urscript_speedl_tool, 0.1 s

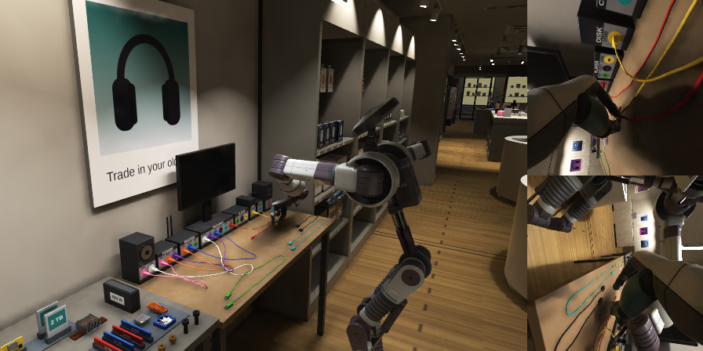R 422 698 2188, -74 66 -8, 0 -12 -99, 16, tips 21 33 153, 23 84 155, 9 54 92. L 85 790 2065, -15 66 -73, 99 13 -9, 0, tips 17 -44 154, 27 -73 157, 9 -54 80. Base. Camera 835, 0 24 97, 100 -1 0

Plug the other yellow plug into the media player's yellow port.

speedl(in_tool([0.000, 0.000, 0.000, 0.00, 0.00, 0.00]), a=5) # right
rq_move(220) # right
set_thumb([0.000, 0.000, 0.000]) # right
set_index([0.000, 0.000, 0.000]) # right
set_middle([0.000, 0.000, 0.000]) # right
speedl(in_tool([-0.078, -0.050, -0.042, 0.74, 0.11, 0.62]), a=5) # left
rq_move(255) # left
set_thumb([0.001, 0.017, 0.007]) # left
set_index([-0.009, -0.018, 0.009]) # left
set_middle([0.000, -0.010, -0.004]) # left
set_base([0.000, 0.000, 0.00])
